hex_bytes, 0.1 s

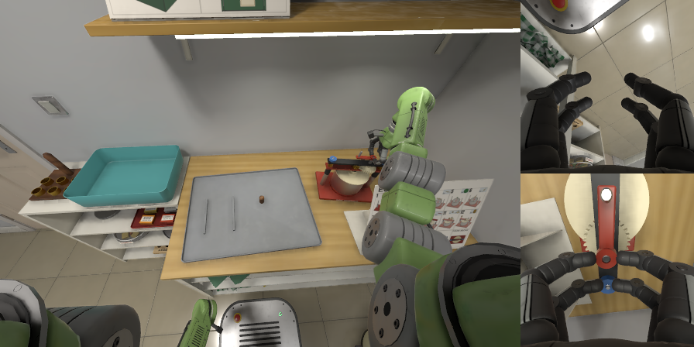R 487 548 531, 0 100 0, 8 0 100, 20, tips 18 -19 130, 18 17 130, -18 13 128, -18 -13 128. L -262 1074 3, -23 97 -11, -45 -21 -87, 40, tips 18 28 147, 18 -28 147, -18 -28 147, -18 28 147. Base. Camera 1620, 0 77 64, 100 0 0

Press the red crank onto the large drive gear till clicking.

7FF8007F8800800800F5F800800800800800800800800800800800800800800800800800800AFA800800800800800800800800800800800800800800800
